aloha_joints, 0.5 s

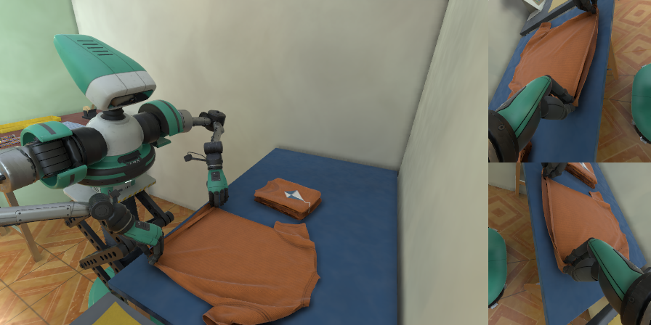R joints 118 80 -122 142 -111 46 -163, 367 -157 28, -5 -6 -100, 64 76 -8, 0, tips 17 44 124, 23 56 127, 4 47 125, -12 49 122, -28 51 109. L joints 52 79 -54 142 67 -57 13, 366 159 27, -6 8 -100, -65 76 9, 0, tips 14 -44 124, 22 -50 126, 5 -52 126, -13 -49 122, -28 -51 110. Torso joints 171. Base. Camera 886 -510 585, -45 79 -41, 87 50 1
[0.905, 1.387, -0.944, 2.484, 1.162, -0.992, 0.224, 0.00, 0.014, -0.044, 0.124, 0.022, -0.050, 0.126, 0.005, -0.052, 0.126, -0.013, -0.049, 0.122, -0.028, -0.051, 0.110, 2.067, 1.403, -2.132, 2.486, -1.940, 0.809, -2.843, 0.00, 0.017, 0.044, 0.124, 0.023, 0.056, 0.127, 0.004, 0.047, 0.125, -0.012, 0.049, 0.122, -0.028, 0.051, 0.109, 0.171, 0.000, 0.000, 0.000]

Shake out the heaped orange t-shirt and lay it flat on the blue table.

[0.905, 1.387, -0.944, 2.484, 1.163, -0.993, 0.223, 0.33, 0.016, -0.024, 0.124, 0.021, -0.069, 0.125, 0.004, -0.069, 0.125, -0.013, -0.070, 0.123, -0.028, -0.071, 0.110, 2.067, 1.403, -2.132, 2.486, -1.939, 0.809, -2.844, 0.33, 0.015, 0.024, 0.125, 0.021, 0.070, 0.126, 0.004, 0.070, 0.126, -0.012, 0.069, 0.122, -0.028, 0.071, 0.109, 0.171, 0.000, 0.000, 0.000]
